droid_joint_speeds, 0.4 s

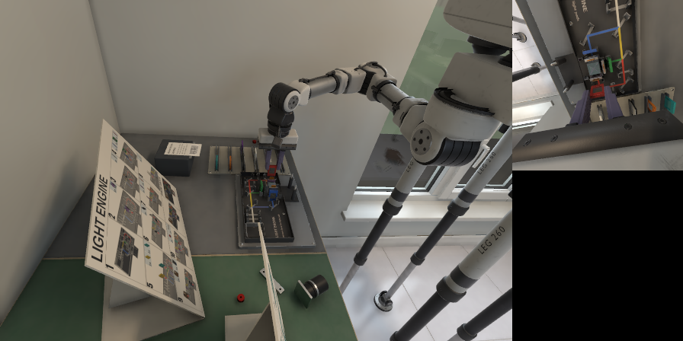R joints 92 94 -90 126 93 -88 -56, 581 -189 903, 0 0 -100, 100 0 0, 25. Torso joints 635. Base. Camera 751 476 1389, -14 -79 -60, -99 10 10

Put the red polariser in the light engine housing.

[-0.02, -0.10, -0.16, -0.01, -0.18, 0.07, 0.01, 1.00, 0.000, 0.000, 0.000, 0.000]
